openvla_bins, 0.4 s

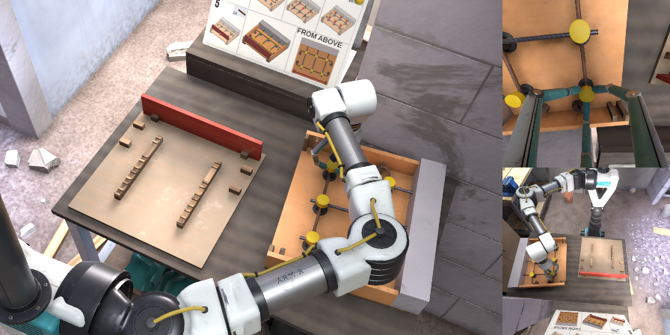R 210 -6 1445, -4 48 88, -61 -71 36, 26, tips 0 -18 199, 16 10 199, -18 11 199. Base. Camera 1243, 6 -57 -82

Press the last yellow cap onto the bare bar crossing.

127 134 135 128 128 128 15 128 128 128 128 128 128 128 128 128 128 128 128
